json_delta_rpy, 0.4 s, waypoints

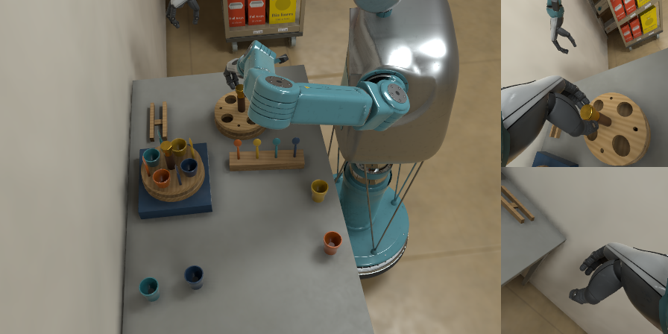R 673 -255 138, -1 0 -100, 95 32 -1, 44, tips 15 17 125, 21 76 126, 5 76 125. L 447 34 137, -1 1 -100, -73 69 1, 37, tips 15 -21 124, 21 -73 126, 4 -72 126. Base. Camera 274 1056 1170, 9 -58 -81, -99 -12 -2

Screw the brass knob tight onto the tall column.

{"right": {"position": {"x": -0.1, "y": -0.2, "z": -0.3}, "grip": 0.47, "thumb": {"thumb_x": 0.1, "thumb_y": 0.1, "thumb_z": 0.0}, "index": {"index_x": 0.0, "index_y": 0.1, "index_z": 0.0}, "middle": {"middle_x": 0.1, "middle_y": -0.1, "middle_z": 0.6}}, "left": {"position": {"x": 1.3, "y": -1.1, "z": 0.4}, "rotation": {"roll": -0.3, "pitch": -0.3, "yaw": 48.4}, "grip": 0.38, "thumb": {"thumb_x": -0.2, "thumb_y": 0.2, "thumb_z": 0.0}, "index": {"index_x": 0.0, "index_y": -0.2, "index_z": 0.0}, "middle": {"middle_x": 0.0, "middle_y": 0.1, "middle_z": 0.0}}, "base": {"forward": -0.1, "left": 0.0, "turn_left": 0.0}}
